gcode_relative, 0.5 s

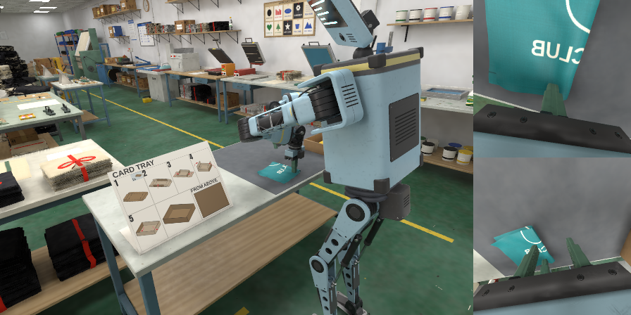R 461 -33 907, -24 0 -97, 0 -100 0, 54. L 311 23 823, -1 2 -100, 12 -99 -2, 0. Base. Camera -525 1073 1474, 71 -58 -40, -64 -76 -5

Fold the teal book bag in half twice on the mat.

T2 G91 G1 X1.9 Y-12.8 Z-5.7 A0.0 B0.0 C0.0 S0.3
